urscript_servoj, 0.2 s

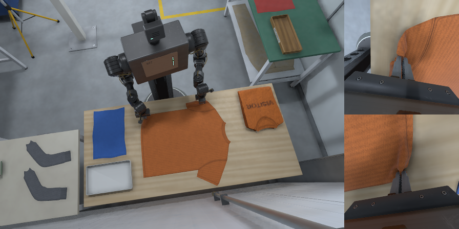R joints -28 -2 -1 127 -22 -97 33, 231 -222 34, 4 -1 -100, -19 -98 0, 3. L joints -21 14 -20 127 24 -100 79, 263 245 49, 6 -1 -100, 98 -19 6, 5. Torso joints 830. Base. Camera 807 -106 1590, -32 6 -95, 32 95 -5
servoj([-0.4935, -0.0345, -0.0101, 2.2094, -0.3859, -1.6866, 0.5672]) # right
rq_move(247) # right
servoj([-0.3740, 0.2420, -0.3447, 2.2197, 0.4265, -1.7448, 1.3731]) # left
rq_move(244) # left
set_torso([0.830])
set_base([0.000, 0.000, 0.0000])

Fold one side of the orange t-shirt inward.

servoj([-0.4773, -0.0423, -0.0026, 2.2345, -0.3791, -1.7086, 0.5486]) # right
rq_move(254) # right
servoj([-0.3281, 0.2409, -0.3447, 2.2494, 0.4170, -1.7909, 1.3854]) # left
rq_move(241) # left
